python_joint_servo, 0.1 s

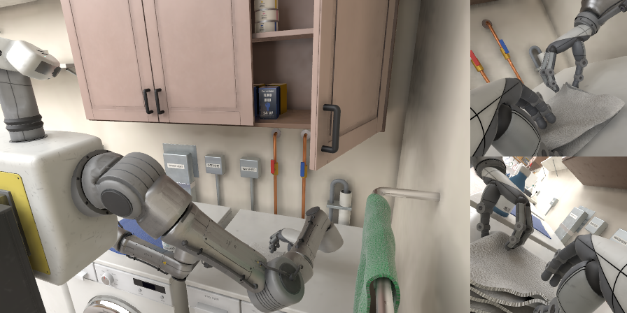R joints 14 42 -1 75 102 -76 -81, 574 -402 48, 16 38 -91, 34 85 41, 36, tips 14 25 134, 25 77 135, 7 77 136, -11 77 131. L joints 36 -2 -86 72 -30 -47 97, 494 -285 31, 27 -37 -89, -81 41 -42, 40, tips 14 -23 134, 25 -79 136, 7 -79 135, -11 -80 131. Torso joints 888. Camera -328 -644 754, 87 38 -32, 39 -92 -5
right.servo_j([0.249, 0.741, -0.017, 1.309, 1.773, -1.331, -1.405])
right.gripper.move(0.036)
right.move_thumb(0.014, 0.025, 0.134)
right.move_index(0.025, 0.077, 0.135)
right.move_middle(0.007, 0.077, 0.136)
right.move_ring(-0.011, 0.077, 0.131)
left.servo_j([0.636, -0.027, -1.496, 1.250, -0.528, -0.827, 1.694])
left.gripper.move(0.040)
left.move_thumb(0.014, -0.023, 0.134)
left.move_index(0.025, -0.079, 0.136)
left.move_middle(0.007, -0.079, 0.135)
left.move_ring(-0.011, -0.080, 0.131)
torso.move(0.888)

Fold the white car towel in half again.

right.servo_j([0.267, 0.706, 0.041, 1.192, 1.871, -1.394, -1.515])
right.move_thumb(0.015, 0.024, 0.134)
left.servo_j([0.635, -0.027, -1.496, 1.247, -0.532, -0.824, 1.697])
left.gripper.move(0.042)
left.move_thumb(0.014, -0.020, 0.135)
left.move_index(0.024, -0.079, 0.136)
left.move_middle(0.006, -0.078, 0.135)
left.move_ring(-0.011, -0.079, 0.132)
